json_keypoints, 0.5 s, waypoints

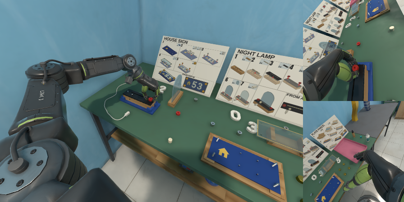R 322 -364 1107, 55 52 -65, 46 -84 -27, 96, tips 15 -12 123, 21 106 124, 4 106 125, -13 107 122, -28 104 102. L 502 394 851, 1 2 -100, -61 79 1, 16, tips 16 -30 124, 24 -61 126, 6 -61 125, -11 -43 56, -22 -42 51. Base. Head 39 41. Camera 85 52 1305, 59 47 -66, 63 -78 0
{"right": {"points": [255.0, -425.9, 1185.0, 294.7, -314.9, 1122.8, 348.6, -412.6, 1091.0], "thumb": [14.9, -12.0, 123.1], "index": [21.1, 105.6, 124.2], "middle": [3.9, 106.3, 125.3], "ring": [-12.6, 106.7, 121.6], "little": [-28.2, 104.4, 102.2]}, "left": {"points": [500.2, 391.7, 970.9, 490.7, 408.0, 851.0, 512.8, 379.5, 850.8], "thumb": [16.2, -30.2, 124.0], "index": [24.2, -61.4, 125.5], "middle": [5.6, -60.9, 124.7], "ring": [-10.5, -42.7, 55.7], "little": [-21.9, -41.8, 50.9]}, "base": [0.0, 0.0, 0.000], "head": [0.678, 0.721]}

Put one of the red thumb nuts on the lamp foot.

{"right": {"points": [256.1, -425.7, 1184.8, 295.6, -314.7, 1122.5, 349.6, -412.3, 1090.8]}, "left": {"points": [501.3, 393.0, 970.2, 504.5, 403.0, 850.2, 500.6, 382.0, 850.2], "thumb": [13.9, -39.7, 121.8], "index": [22.3, -54.9, 123.6], "middle": [5.6, -56.0, 122.1], "ring": [-10.7, -43.0, 55.3], "little": [-21.5, -41.9, 51.1]}, "base": [0.0, 0.3, 0.000]}
